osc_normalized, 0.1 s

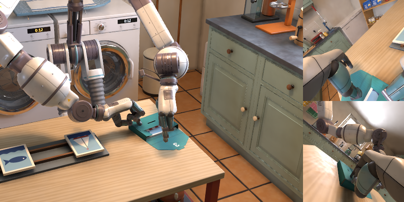R 648 68 39, 13 65 -75, -3 76 65, 0, tips 29 54 100, 26 60 154, 8 54 93. L 765 124 64, -3 1 -100, -96 27 3, 56, tips 21 -5 153, 21 -107 155, 9 -54 93. Base. Camera 2025 -499 937, -80 36 -47, 39 92 4

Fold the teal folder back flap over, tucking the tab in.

[0.000, 0.000, 0.000, 0.000, 0.000, 0.000, 1.00, 0.000, 0.000, 0.000, 0.000, 0.000, 0.000, 0.000, 0.000, 0.000, -0.005, 0.060, 0.010, 0.006, 0.020, 0.002, 0.28, 0.003, -0.018, -0.022, 0.003, 0.011, -0.015, 0.000, 0.000, 0.000, 0.000, 0.000, 0.000]
